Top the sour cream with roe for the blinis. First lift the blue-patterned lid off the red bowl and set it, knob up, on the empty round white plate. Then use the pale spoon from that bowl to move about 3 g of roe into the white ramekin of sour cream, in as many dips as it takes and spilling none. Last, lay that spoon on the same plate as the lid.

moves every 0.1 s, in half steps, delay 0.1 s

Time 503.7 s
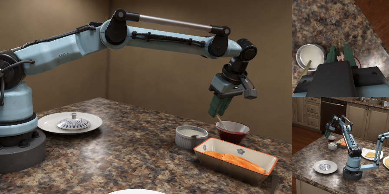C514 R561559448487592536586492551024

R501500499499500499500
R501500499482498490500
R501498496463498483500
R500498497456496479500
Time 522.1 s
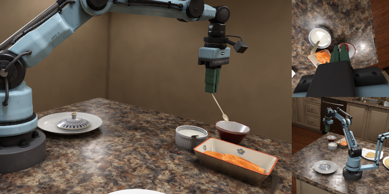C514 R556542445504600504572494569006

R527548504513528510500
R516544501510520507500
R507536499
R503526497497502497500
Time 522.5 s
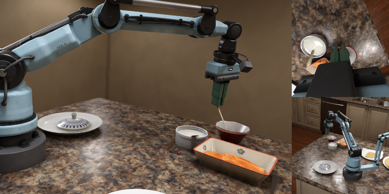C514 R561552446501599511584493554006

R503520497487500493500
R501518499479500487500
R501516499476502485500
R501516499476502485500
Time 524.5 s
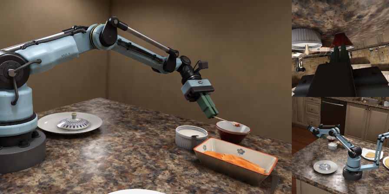C514 R560561449543563435583500555006

hold
hold
R475490512503508500500
R449482523504514501500
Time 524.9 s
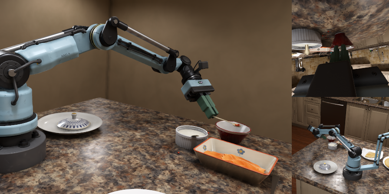C514 R560561449542563435584500555006

R439480527506516503500
R441480526506516503500
R439480527506518503500
R442480525507518504500
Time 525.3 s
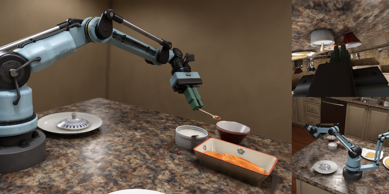C514 R547557455534567433590499544006

R449478520510514507500
R461474515516510507500
R479472507524506510500
R496470499531502511500
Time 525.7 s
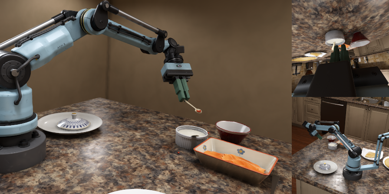C514 R537551459524574438594499535006

R501470493533500512500
R503472491531500511500
R504476490528500511500
R504478490527500510500
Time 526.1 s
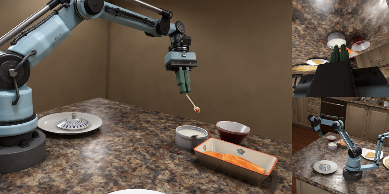C514 R537545458517589457594499535006

R506478489527500510500
R507478487527500510500
R506480486527500510500
R506482486527500510500
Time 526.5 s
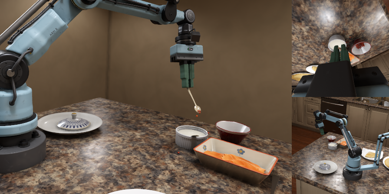C514 R538540455510597476594499534006

R504482484527500510500
R504484484526500508500
R504490490516500504500
hold
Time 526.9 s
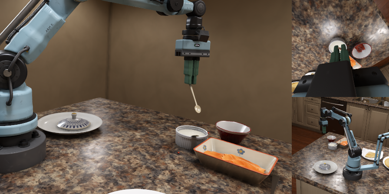C514 R539537452504600495594498534006

hold
R500500500
hold
hold
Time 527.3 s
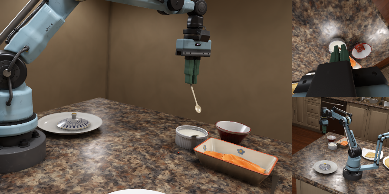C514 R539537452503600496594498534006

R508502491500476503500
R517504483500452503500
R521506476501444501500
R522506474503444500500
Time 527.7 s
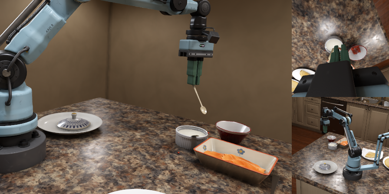C514 R542537449503600497584499555006

R525506471501442501500
R528506469501442501500
R529506467501442501500
R531510466501444501500
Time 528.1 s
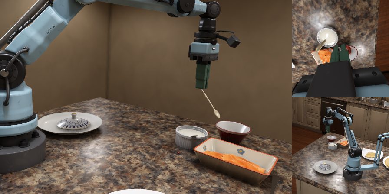C514 R547539443503600499553499585006

R529518473503450506500
R527526479503458511500
R521536487503466517500
R514542494503474520500
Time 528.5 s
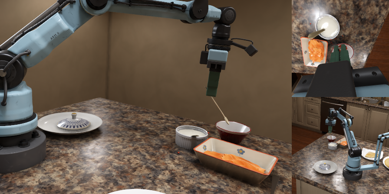C514 R553543437496600502521499598006

R508542497504482516500
R506538497503490508500
R503532500500496500500
R501526499498498490500
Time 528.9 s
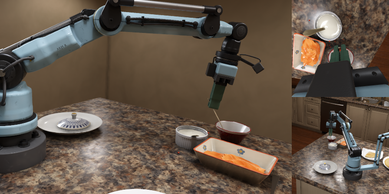C514 R555552437487599503509498600006

R500522500498500479500
R500518497497500472500
R500516494497500472500
R501516490497500475500
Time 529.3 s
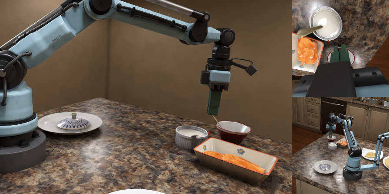C514 R555556436503600501508499600006

R503514489498500476500
R501512490497500475500
R500508494497500472500
R497506500497500466500
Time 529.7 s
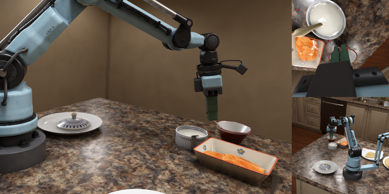C514 R556559434522598499508499600006

R496506501497500463500
R497506500498500465500
R499506499497500466500
R499506499495502465500
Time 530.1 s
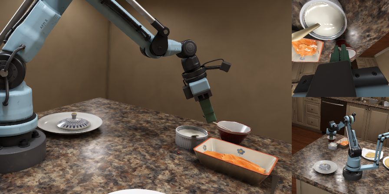C514 R555561434547588497508499600006

R496504501495500465500
R490502502498500465500
R484500502498500465500
R483500500497500466500
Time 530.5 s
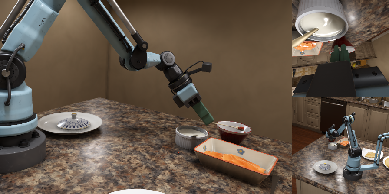C514 R553561434569572495508499600006

R490500502497500480500
hold
R500500500
R500500500500500500500
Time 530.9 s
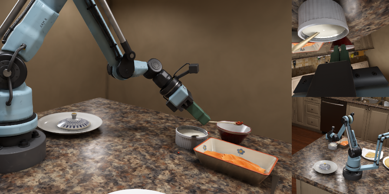C514 R552561434577563494508500600006

hold
hold
hold
hold
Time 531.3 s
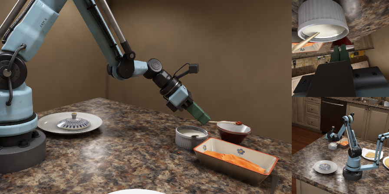C514 R552561434578563494508500600006

R497498500
R483494500
R466490503500500503500
R446488506
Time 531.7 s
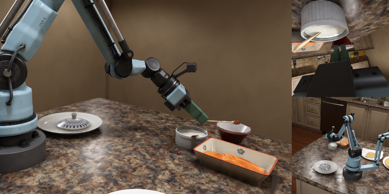C514 R549560434577563494508500600006

R432486506501500504500
R427486506501500504500
R425488508500500506500
R425490508
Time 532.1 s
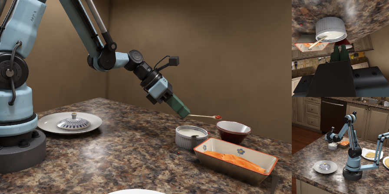C514 R534557436576565495508499600006

R425488508499500504500
R428488508500500506500
R431486508501500507500
R446482506502500513500
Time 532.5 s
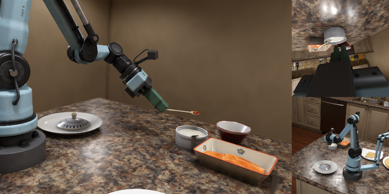C514 R518555438573568495508500600006

R468478505502500521500
R487474502503500528500
R501470499503500534500
R507470499503500534500
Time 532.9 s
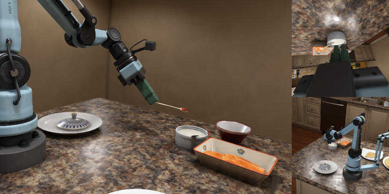C514 R512550438560580496508499600006

R510474498503500531500
R511476500503500528500
R511476500503500528500
R511478500503500528500
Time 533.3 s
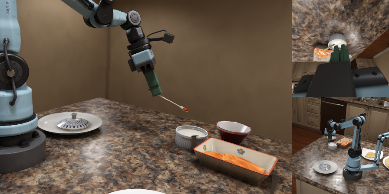C514 R514544438540592498508499600006

R513480498502500527500
R516482498502500527500
R516482498503500528500
R516482498503500528500
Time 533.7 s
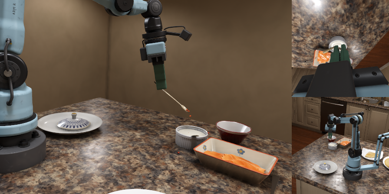C514 R517539438520598500508499600006

R516484498503500525500
R510492498502500516500
hold
hold
